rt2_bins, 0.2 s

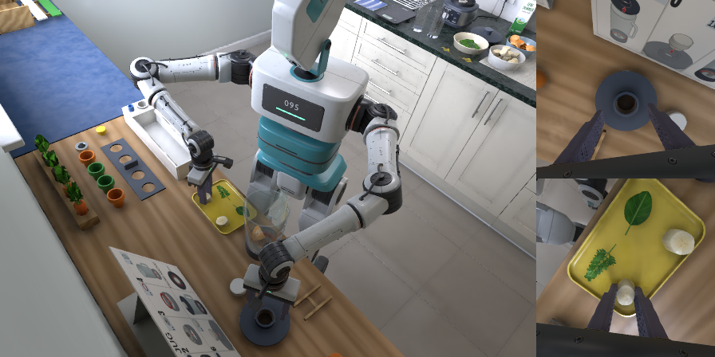R 347 -187 870, -1 0 -100, 98 18 -1, 31. L 603 213 935, 0 0 -100, 21 -98 0, 78. Base. Camera 1007 376 1939, -60 -30 -75, -51 86 7

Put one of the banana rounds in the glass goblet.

0 128 128 132 128 128 128 197 128 128 128 128 128 128 99 128 128 128
